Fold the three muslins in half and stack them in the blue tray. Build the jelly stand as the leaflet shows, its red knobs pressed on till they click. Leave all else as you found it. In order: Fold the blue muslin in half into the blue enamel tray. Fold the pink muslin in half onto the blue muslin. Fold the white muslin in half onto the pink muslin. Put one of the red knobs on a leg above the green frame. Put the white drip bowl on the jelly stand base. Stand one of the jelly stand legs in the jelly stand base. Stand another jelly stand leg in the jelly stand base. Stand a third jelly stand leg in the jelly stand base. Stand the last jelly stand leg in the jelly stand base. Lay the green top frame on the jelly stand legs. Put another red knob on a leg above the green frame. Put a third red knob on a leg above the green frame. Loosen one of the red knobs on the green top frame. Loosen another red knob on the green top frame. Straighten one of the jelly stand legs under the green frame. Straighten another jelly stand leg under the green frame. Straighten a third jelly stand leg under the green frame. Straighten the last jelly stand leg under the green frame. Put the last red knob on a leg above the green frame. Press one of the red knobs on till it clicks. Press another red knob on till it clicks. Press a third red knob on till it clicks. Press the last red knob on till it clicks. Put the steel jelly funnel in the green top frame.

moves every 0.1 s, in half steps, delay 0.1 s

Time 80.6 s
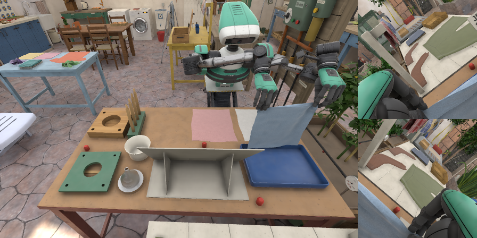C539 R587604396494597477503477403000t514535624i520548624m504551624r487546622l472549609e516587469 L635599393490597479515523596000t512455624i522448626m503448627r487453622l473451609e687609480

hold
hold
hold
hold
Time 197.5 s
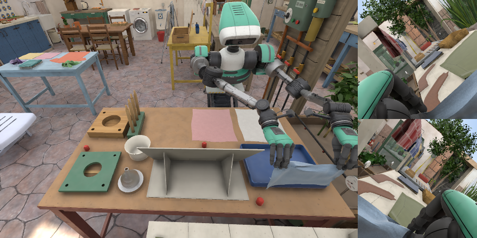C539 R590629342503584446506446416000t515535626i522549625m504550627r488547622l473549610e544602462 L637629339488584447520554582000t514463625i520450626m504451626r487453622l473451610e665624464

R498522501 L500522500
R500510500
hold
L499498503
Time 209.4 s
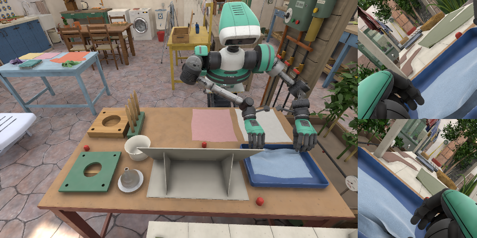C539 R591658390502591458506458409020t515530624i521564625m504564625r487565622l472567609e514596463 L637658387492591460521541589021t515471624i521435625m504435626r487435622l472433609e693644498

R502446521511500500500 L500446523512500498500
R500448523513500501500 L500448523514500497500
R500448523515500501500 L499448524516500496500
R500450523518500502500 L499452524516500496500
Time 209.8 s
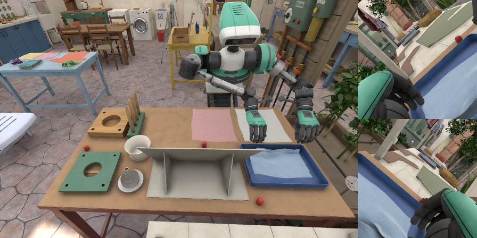C539 R591646395502595467507467406019t515530624i521564625m504564625r487565622l472567609e511588465 L638646393494595469522532592021t515471624i521435625m504435626r487435622l472433609e694638494

R502454523518500502500 L500456523516500496500
R502460521515500501500 L502460521514500497500
R499470515511500500500 L499470515512500498500
R500480511506500500500 L500478511508500499500
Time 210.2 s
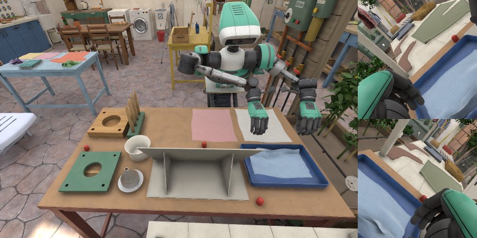C539 R591639400501597478507478403019t515530624i521564625m504564625r487565622l472567609e510584467 L638639397496597478522523595021t515471624i521435625m504435626r487435622l472433609e694635491

R500490504
L501496502
R501498502
hold
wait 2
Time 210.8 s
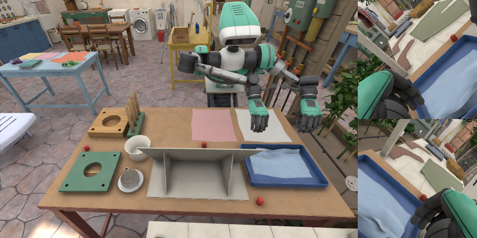C539 R591637401501598479507479403019t515530624i521564625m504564625r487565622l472567609e510583467 L638637398496598479522521595021t515471624i521435625m504435626r487435622l472433609e694634490

B498500500
B496500500
B493499500
B492499500
L499498503 B491499500
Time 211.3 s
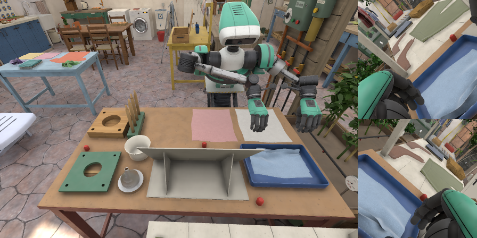C539 R591637402501598479507479403019t515530624i521564625m504564625r487565622l472567609e510583469 L638637400496598479522521595021t515471624i521435625m504435626r487435622l472433609e693634492

B490499500
B489499500
B490499500
B491499500
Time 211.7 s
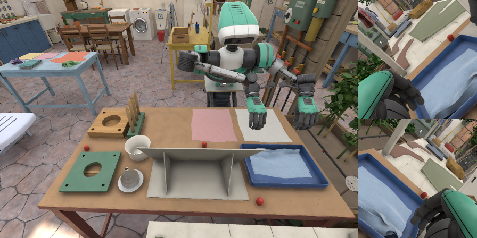C539 R591637406501598479507479403019t515530624i521564625m504564625r487565622l472567609e509583473 L637637404496598479522521595021t515471624i521435625m504435626r487435622l472433609e693634496

B492499500
B493500500
B495500500
hold
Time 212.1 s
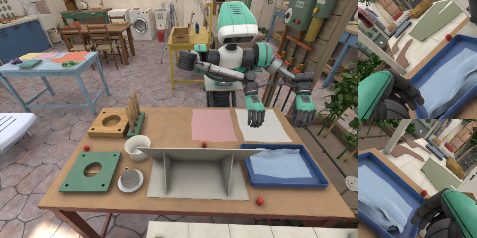C539 R591637409501598479507479403019t515530624i521564625m504564625r487565622l472567609e509583476 L637637407496598479522521595021t515471624i521435625m504435626r487435622l472433609e693634499

hold
B499500500
R499500498
B497500500
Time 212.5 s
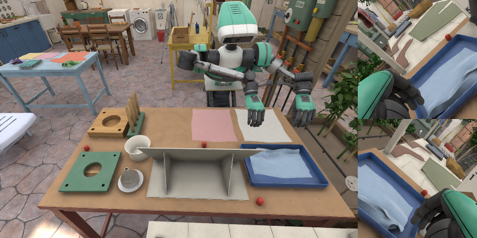C539 R591638410501598479507479403019t515530624i521564625m504564625r487565622l472567609e509583477 L637638408496598480522521595021t515471624i521435625m504435626r487435622l472433609e693634500

B497499500
B496499500
B496499500
B495500500
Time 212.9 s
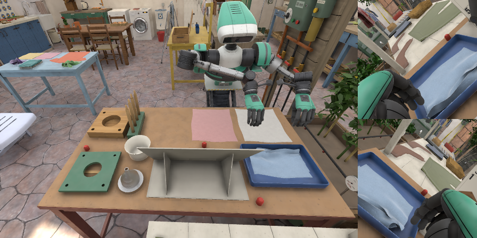C539 R591637411501598479507479403019t515530624i521564625m504564625r487565622l472567609e509583478 L637637409496598479522521595021t515471624i521435625m504435626r487435622l472433609e693634501

B494500500
B494500500
B494499500
B495499500
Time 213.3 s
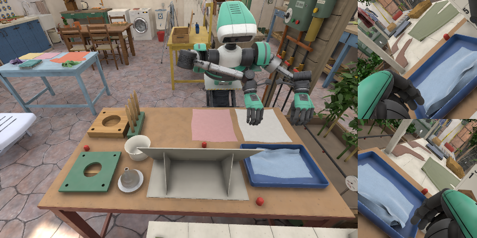C539 R591637414501598479507479403019t515530624i521564625m504564625r487565622l472567609e509583481 L637637412496598479522521595021t515471624i521435625m504435626r487435622l472433609e693634504

B495499500
B496500500
B496500500
B496500500
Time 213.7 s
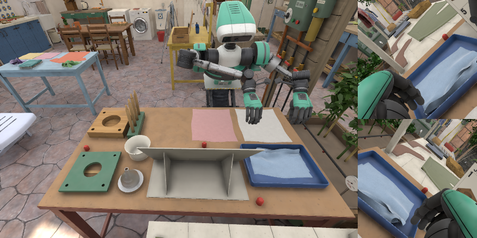C539 R590637415501598479507479403019t515530624i521564625m504564625r487565622l472567609e509583482 L636638413496598479523521595021t515471624i521435625m504435626r487435622l472433609e693634505

hold
B498500501
B498500501
hold
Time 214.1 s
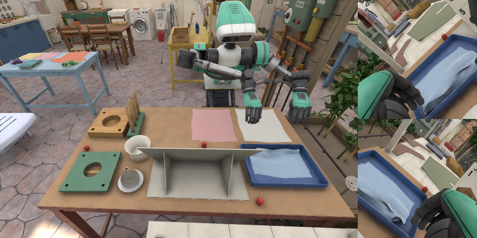C539 R590638416501598479507479402019t515530624i521564625m504564625r487565622l472567609e509583483 L636638414496598480523521595021t515471624i521435625m504435626r487435622l472433609e693634506

hold
hold
R490496512500500500500t500498500i500502500m500502500r500502500l500502500 L490496512t500501500i500499500m500499500r500499500l500498500
R476496520t500493500i500507500m500507500r500507500l500507500 L477496519502498499500t500507500i500494500m500494500r500493500l500493500
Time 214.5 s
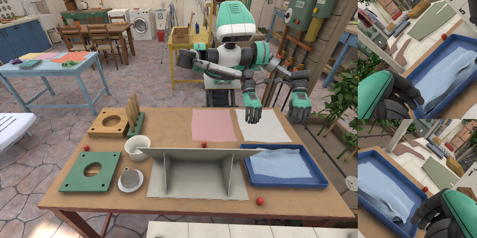C539 R590638416501598479507479402019t515530624i521564625m504564625r487565622l472567609e509583483 L636638414496598480523521595021t515471624i521435625m504435626r487435622l472433609e693634506

R456496530503502501500t500487500i500512500m500512500r500512500l500512500 L458496529504498499500t500512500i500488500m500488500r500488500l500488500
R442496537504502500500t500484500i500516500m500516500r500516500l500516500 L445498536504498499500t500516500i500484500m500484500r500484500l500484500
R426500541507502502500t500486500i500513500m500513500r500513500l501510500 L430500540506498500500t500514500i500487500m500487500r500487500l501490500
R418504542509502501500l501505500 L421504541508496499500i500492500l501495500
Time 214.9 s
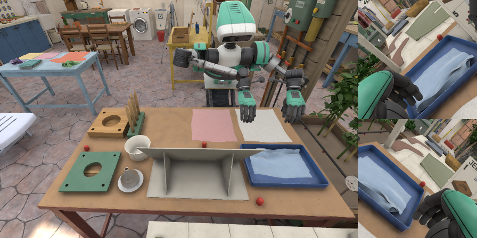C539 R581637423501598481506481402049t515515624i521579625m504579625r487580622l472582609e497583488 L628638420497598482521519596049t515485625i521421625m504421626r487420622l472418610e689636503

R415508541509502501500l500503500 L419506540508496499500t500504500l500497500
R416508543509502501500 L420506542507496497500
R417508545509502501500l500502500 L420508544507498497500
R416508543509502501500 L420508544508498499500m500499500l500499500
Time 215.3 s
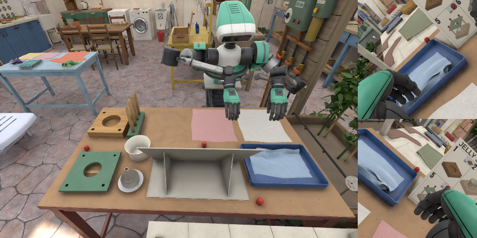C539 R564639431500599486505486401060t515509624i521584625m504584625r487584622l472586609e482584498 L612639428499599487519513597060t515491624i521416625m504416626r487416622l472414609e680638495

R417512541509504501500e435514559 L421512541508498499500
R419514540509502501500e439514564 L421514539506496500500
R419520540507502502500 L423520538506496498500e446506471
R419526540507502502500 L423526538506498500500e446506476
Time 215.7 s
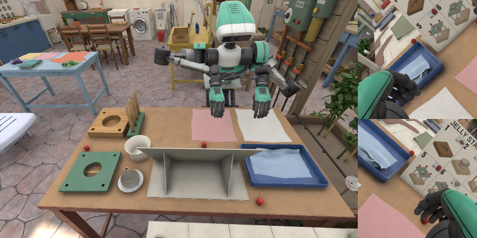C539 R547642440500600492503492400060t515509624i521584625m504584625r487584622l473587609e469588511 L596642437499600492517508598060t515491624i521416625m504416626r487415622l472413609e668640489

R421532539507502502500 L424534538506498500500
R422540536 L424540538506498500500
R429540532504500500500 L431538533506498498500
R436538529504502500500 L441536529504498499500
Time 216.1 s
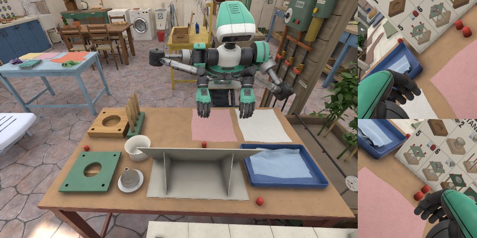C539 R533648447499600495502495400060t515509624i521584625m504584625r487584622l473587609e461594522 L582648444500600495515505599060t515491624i521416625m504416626r487415622l472413609e660642487

R453528522504502500500 L455528522504498500500
R468520517 L470522516
R486510508503500501500 L486512508
R494504502
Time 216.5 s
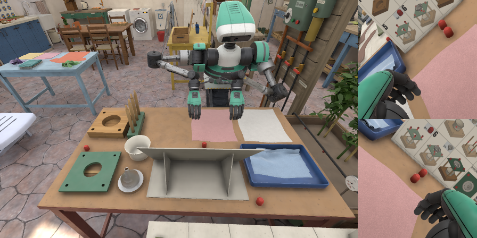C539 R522654452499600498501498400060t515509624i521584625m504584625r487584622l473587609e457601534 L572654449501600499514501599060t515491624i521416625m504416626r487415622l472413609e651645486

L500498500
hold
hold
hold
hold
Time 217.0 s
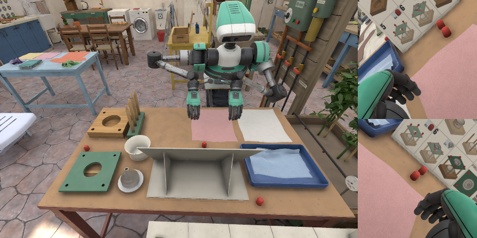C539 R522654452499600498501498400060t515509624i521584625m504584625r487584622l473587609e457601534 L572654449500600498514501599060t515491624i521416625m504416626r487415622l472413609e651645486

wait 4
R502520499 L498520501
R504540499 L497542499
R502552499 L497554499
R502548499 L500550500
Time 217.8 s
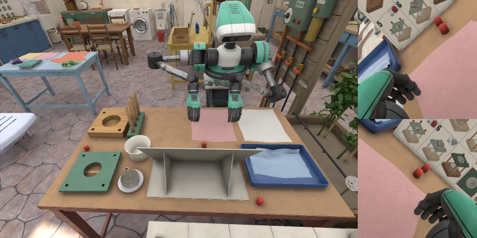C539 R522659452499600498501498400060t515509624i521584625m504584625r487584622l473587609e457602533 L571660449501600499514501599060t515491624i521416625m504415626r487415622l472413609e652646487

R501540502 L501540502
R501532502 L501532502e510504509
R499522503 L500522500
R500516500 L500516500
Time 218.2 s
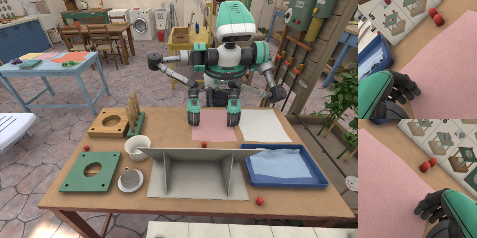C539 R522668452499600498501498400060t515509624i521584625m504584625r487584622l473587609e457603531 L571668449501600498514502599060t515491624i521416625m504415626r487415622l472413609e654649490

R500512500502500499500 L500512500
R500510500 L500510500
L500506500
hold
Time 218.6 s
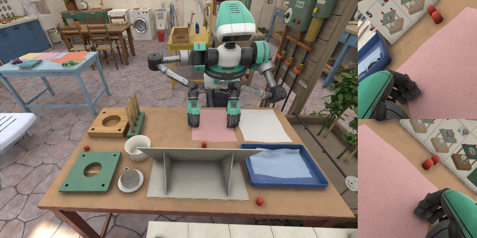C539 R522670452499600499501499400060t515509624i521584625m504584625r487584622l473587609e457603531 L571669449500600498514502599061t515491624i521416625m504416625r487415622l472413609e655650491

Lt500499500
Rm501500500
hold
R500502500t500505500i500495500m500495500r500495500l500495500 Lt500495500i500505500m500505500r500505500l500504500
hold
Ri500495500m500495500r500495500l500495500 Li500505500r500505500l500504500
Rt500505500i500495500m500495500r500495500l500495500 Lt500495500i500505500m500505500r500505500l500503500
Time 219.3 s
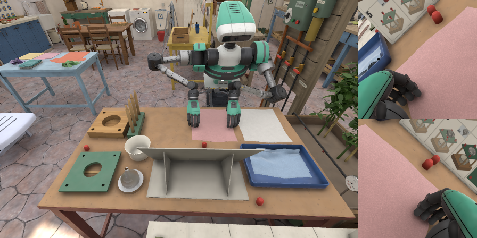C539 R522670452499600499501499400056t515510624i521580625m504582625r487581622l473583609e457603531 L571669449500600498514502599057t515490624i521419626m504417626r487419622l472416610e655650491

Ri500495500m500495500r500495500l500495500 Li500505500m500505500r500505500l500504500
Rt500501500i500495500m500495500r500495500l500495500 Li500505500m500505500r500506500
Ri500495500m500495500r500495500l500495500 Lt500495500i500506500m500506500r500506500l500503500
Ri500495500m500494500r500494500l500495500 Li500506500r500506500l500503500
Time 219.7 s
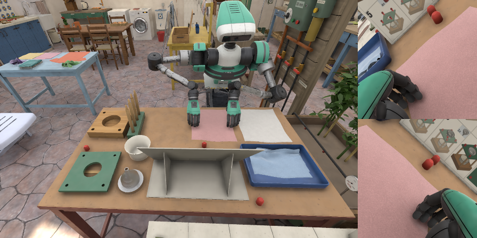C539 R522670452499600499502499400050t515511624i521573625m504577626r487574622l473576609e457603531 L571669449500600498514502599051t515489624i521426626m504421626r487426622l472421610e655650491

Ri500495500m500494500r500494500l500495500 Lt500494500i500506500m500506500r500506500l500504500
Ri500495500m500494499r500494500l500495500 Li500506500m500506500r500506500
Ri500495500m500494499r500494500l500495500 Lt501494500i500506500m500506500r500506500l500504500
Ri500495500m500494500r500494500l500495500 Lt501494500i500506500m500506500r500506500l500504500
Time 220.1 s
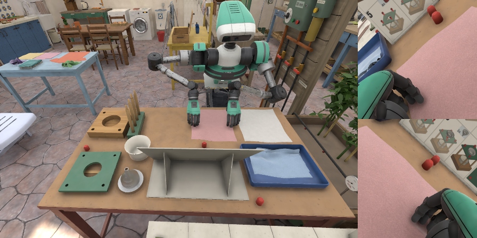C539 R522670452499600499502499400044t515510624i521567625m504572625r487567622l472569609e457603531 L571669449500600498514502599043t514487625i521434626m504424626r487434622l472425610e655650491

Ri500495500m500495500r500494500l500495500 Lt500493500i500506500m500507499r500506500l500504500
Ri500495500m500495500r500494500l500495500 Lt500493500i500506500m500502499r500506500l500504500
Ri500495500m500495500r500494500l500495500 Lt500492500i500506500r500506499l500505500
Ri500494500m500495500r500494500l500495500 Lt500492500i500507500r500506499l500505500
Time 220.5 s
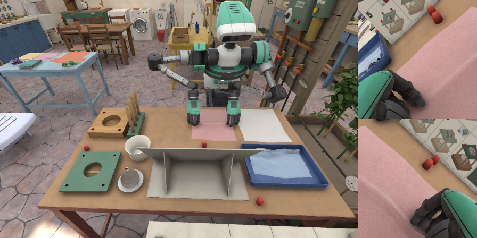C539 R522670452499600499501499400038t515511624i521562626m504565625r487559622l472563609e457603531 L571669449500600498514501599034t515484625i521441626m504429625r487442622l472430610e655650491

Ri500493499m500495500r500494500l500495500 Lt500497499i500508499r500506500l500506500
Ri500492499m500495500r500494500l500495500 Li500509499r500505500l500506500
Ri500492499m500495500r500494499l500495500 Lt501492499i499506498m500501500r500497500l501506500
Ri500497499m500495500r500495499l500495500 Lt501484497i499509496m500504499r500495500
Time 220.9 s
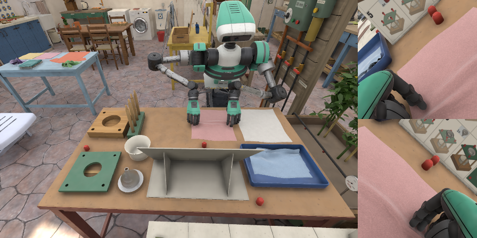C539 R522670451499600498501498400032t515511624i521558626m504559625r487551622l472557609e457603531 L571669448500600498514502599028t515479624i522445627m504427625r487448622l472438610e655650490

Rm500495500l500495500 Lt502478495i499511495m500505499
Ri500500499m500495500r500498500l501495500 Lt502481495i499511496m500506499r500499500l500502500
Rm500494500 Lt501487496r500501500
Rt500505500m500499499r500501500 Lt501488496i499509497m500505499r500502500l500502500
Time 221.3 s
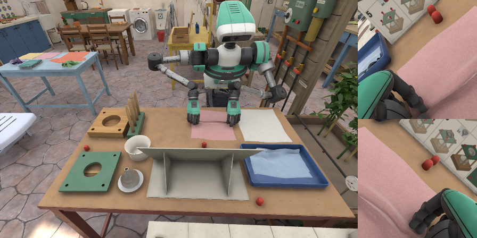C539 R522670451499600498502498400029t515512624i521556625m504555626r487547621l472550609e457603531 L571670449500600498514502599009t516465622i521452624m504431625r487443622l473441610e655650491

Rt501516499i500496499m500497498r500502500l500501500 Lt501487496m500505499r500503500l500503500
Rt501524497i500491498m500496498r500501500 Lt501486495i499510496m500503499r500503500
Rt502528495i499489496m500494498l500501500 Lt502485496i499511496m500503500r500503500l500503500
Rt502521495i499490497m501494498r500498500l500499500 Lt502485495
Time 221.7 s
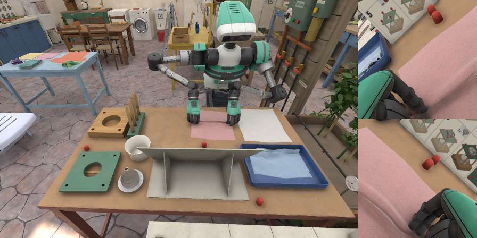C539 R522670452499600499501499400007t515528623i521550624m504551624r487549621l473551609e457604531 L571670449500600498514502599006t515465623i521452625m504437623r487447622l472445610e655650491

Rt501514496i499491497m501493498l500498500 Lt502484495i498512495m500502500r500502500l500502500
Rt501512497 Lt501483495m500503500r500503500l500503500
Rt501513496i499490497m500493498
Rt501514496i499489497m500493498 Lt502483494
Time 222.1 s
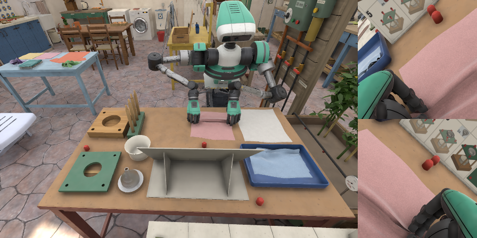C539 R522669452499600499502499400000t516533623i520549624m505548625r487547621l472549609e457603531 L571670449500600498514502599003t515464623i521451625m504440624r487450622l472448610e655650491

Rt501515495i500489495 Lt502483494m500502500r500501500l500501499
Rt501517495i500488495 Lr500501500
Ll500501500
hold
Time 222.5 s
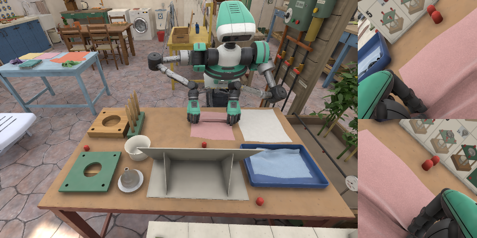C539 R523669452500600499502499400000t516533623i518548625m504547625r487547621l472549609e457603531 L571670449500600498514502599002t515463623i520451625m504442624r487451622l472449609e655650491

Rt501518494
hold
R496498500t501516495i502489496 L500496500t502484495i499513495
R497490499500498500500 L500486500499502498500t502485495i499512495
R498476501t501515496i502490496 L499472498r500501500
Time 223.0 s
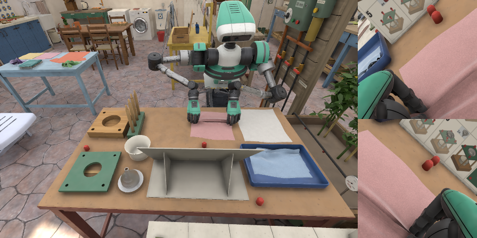C539 R522669452499600499502499400000t515532623i518548624m504546625r487547621l472549609e457603531 L571669449500600499514501599002t514463624i519450625m504442624r487452622l472450609e654649490

R500462500500498500500m500496498 L500462500500504500500l500501500
R500452500498498501500 L502452499
R501446497 L502448499498504501500t503486495
R500444496 L501446497
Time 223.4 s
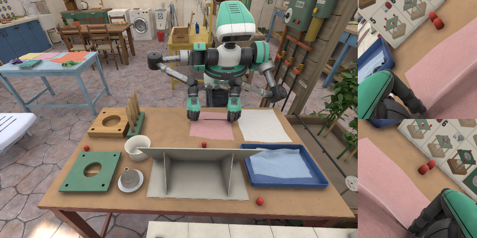C539 R522661452499600498503498400000t516533624i519548625m503546626r487547621l472549609e457602533 L571661449501600498516502599002t514463624i519450625m504442624r487452622l472451609e653647488

R502446495500498500500 L500446496498504501500
R503446492497498499500t501514495 L502444495
R503446492e501482497 L504444494498502501500
R503444492498498501500 L504446494498502501500
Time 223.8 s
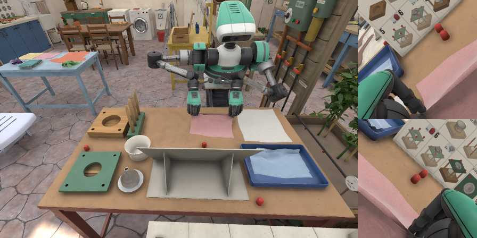C539 R523650450500600497504497400000t516533624i519548625m503546626r487547621l472549609e457600533 L572650448500600497518503598002t514463624i519450625m504442624r487453622l472451609e651642485

R505446492498498501500 L504446494m500499500
R508448493 L506450493498502501500i501512495e494474479
R507446491497500499500e505482492 L507448491e503462475
R509448490 L509448490e510452477
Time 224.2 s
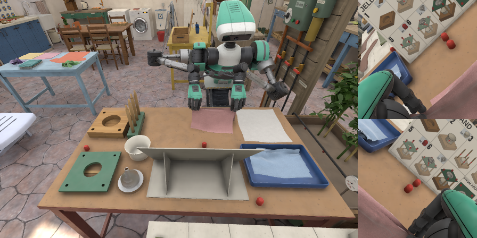C539 R524640449500600496505496400000t516532624i519547624m503546625r487547621l472549609e458597531 L573640447499600495520505598002t515463624i521451625m504441624r487453622l472451609e651636481

R510444488498498501500 L509444490497500499500e514442482
R511448489498498501500 L512446491497502499500m500501500e518442485
R511448489 L513448491498502501500e521444488
R511454489497500499500 L513454489e522448491
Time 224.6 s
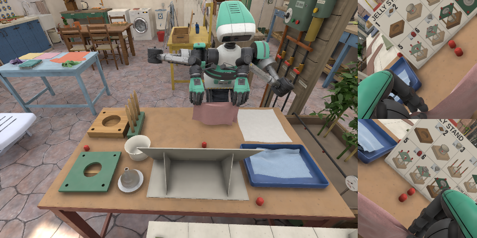C539 R526630447500600495506495400000t516532624i519547624m503546625r487547621l472549609e459593529 L574630445500600494520506598002t515462623i523450626m504441624r487453622l472451609e653627479

R511458489 L511460489498500501500e521450494
R510468492 L510470492498500501500e518460497
R506478493498498501500 L507478495e515472499
R503488497 L503488497
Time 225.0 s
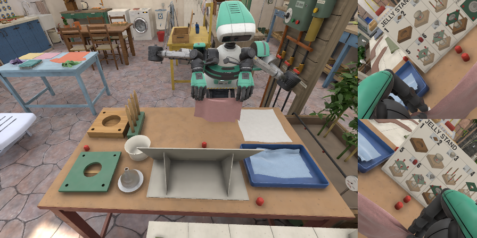C539 R528621445500600493506494400000t516532624i519547624m503546625r487547621l472549609e461589526 L577622443499600493521507598001t515462623i523450626m504441624r487453622l472451609e657616477

hold
L500500500
hold
hold
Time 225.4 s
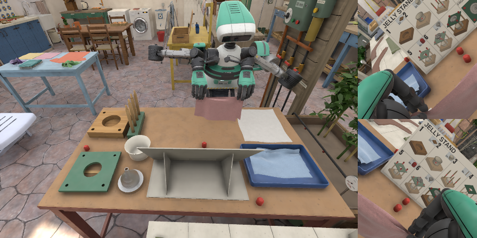C539 R528620444500600493507493401000t516532624i519547624m503546625r487547621l472549609e461588526 L577621442499600493521507598001t515462623i523450626m504441624r487453622l472451609e658616477

hold
hold
hold
hold
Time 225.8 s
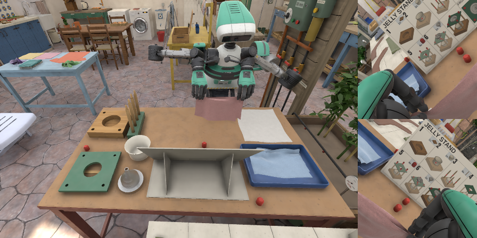C539 R528620444500600493507493401000t516532624i519547624m503546625r487547621l472549609e461588526 L577621442499600493521507598001t515462623i523450626m504441624r487453622l472451609e658616477

hold
hold
hold
hold
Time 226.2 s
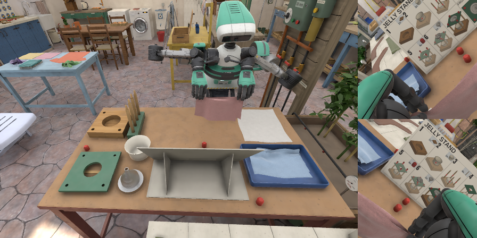C539 R528621444500600493507493401000t516532624i519547624m503546625r487547621l472549609e461588526 L577621442499600493521507598001t515462623i523450626m504441624r487453622l472451609e658616477

B503500499
B509501499
B518501500
B526502500
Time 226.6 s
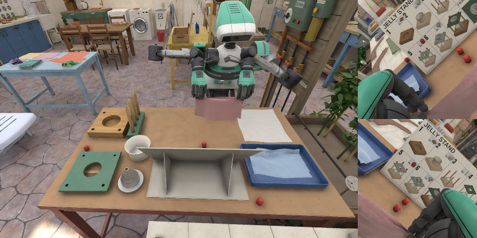C539 R528620443500600492507492401000t516532624i519547624m503546625r487547621l472549609e461588523 L577620441499600493521507597001t515462623i523450626m504441624r487453622l472451609e658616474

B531502500
B530502500
B525501500
B517501500
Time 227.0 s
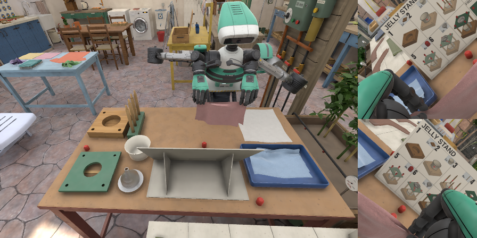C539 R529621430500600493507493400000t516532624i519547624m503546625r487547621l472549609e461589511 L577621428499600494521507598001t515462623i523450626m504441624r487453622l472451609e658616462

hold
hold
hold
hold
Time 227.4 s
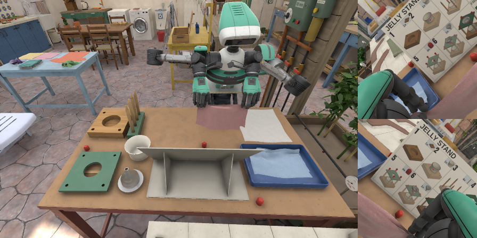C539 R529620427500600493507493400000t516532624i519547624m503546625r487547621l472549609e461588510 L578621425499600493521507598001t515462623i523450626m504441624r487453622l472451609e658616460

hold
hold
hold
hold
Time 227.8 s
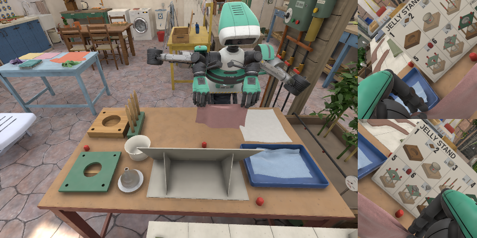C539 R529621427500600493507493400000t516532624i519547624m503546625r487547621l472549609e461589509 L577621425499600493521507598001t515462623i523450626m504441624r487453622l472451609e658616460

hold
hold
hold
hold
